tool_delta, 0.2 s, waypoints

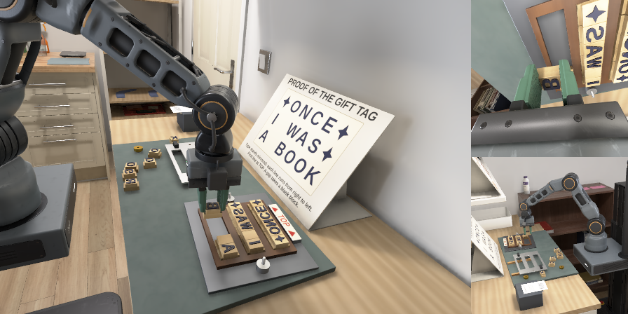R -21 330 457, 0 100 1, 97 0 23, 27. Base. Camera 421, 4 45 89, 100 -8 0

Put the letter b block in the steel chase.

R484515506499499491491 B500500500
